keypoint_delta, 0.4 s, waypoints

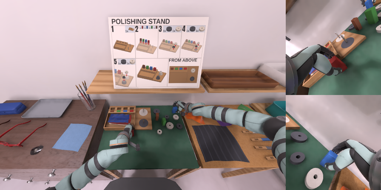R 253 593 459, -24 96 15, -18 -20 96, 36, tips 13 15 104, 17 63 105, 3 64 105. L -74 594 271, 9 97 21, -1 21 -98, 36, tips 13 -15 105, 18 -64 106, 4 -64 105. Base. Head 0 37. Camera 642, 0 69 72, 100 0 0

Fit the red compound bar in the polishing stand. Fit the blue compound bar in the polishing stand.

R499500499498498511503503490t500505500i500493500m500494500 L499501500501497513500502489t500493500i500509500m500506500 B500500500
